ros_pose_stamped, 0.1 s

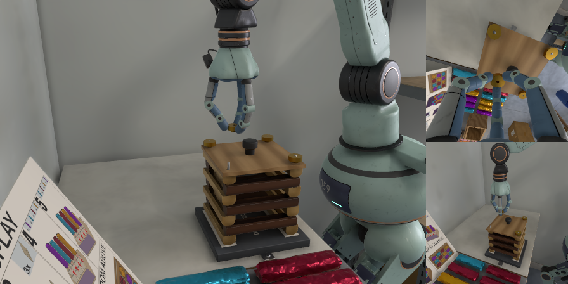R 404 165 251, -1 -1 -100, -98 21 1, 21, tips 0 -17 147, 17 10 148, -17 9 148. Base. Camera 637 850 444, -25 -92 -31, -96 27 0
pose: {position: {x: 0.4045, y: 0.1648, z: 0.2507}, orientation: {x: 0.630, y: -0.776, z: 0.001, w: 0.010}}
gripper: {position: 0.0214}
thumb: {thumb_x: 0.0000, thumb_y: -0.0174, thumb_z: 0.1470}
index: {index_x: 0.0168, index_y: 0.0100, index_z: 0.1477}
middle: {middle_x: -0.0168, middle_y: 0.0094, middle_z: 0.1480}
base: {forward: 0.0000, left: 0.0000, turn_left: 0.000}

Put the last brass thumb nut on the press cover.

pose: {position: {x: 0.4203, y: 0.2103, z: 0.2507}, orientation: {x: 0.735, y: -0.678, z: 0.000, w: 0.006}}
gripper: {position: 0.0069}
thumb: {thumb_x: 0.0000, thumb_y: -0.0093, thumb_z: 0.1436}
index: {index_x: 0.0022, index_y: 0.0043, index_z: 0.1408}
middle: {middle_x: -0.0030, middle_y: 0.0037, middle_z: 0.1419}
